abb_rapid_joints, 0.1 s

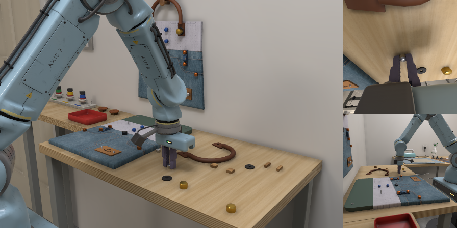R joints 32 31 24 118 -32 40 -3, 486 -102 14, 0 0 -100, -1 -100 0, 12. Torso joints 461. Camera -172 -667 393, 74 62 -27, 64 -77 -1
MoveAbsJ [31.8,31.0,23.7,118.3,-31.9,40.4,-3.2], vmax, fine, tool0;
g_MoveTo 12.3;
Set_torso [461.0];

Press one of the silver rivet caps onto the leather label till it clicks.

MoveAbsJ [31.9,30.7,23.9,118.2,-31.8,40.7,-3.5], vmax, fine, tool0;
g_MoveTo 0.0;
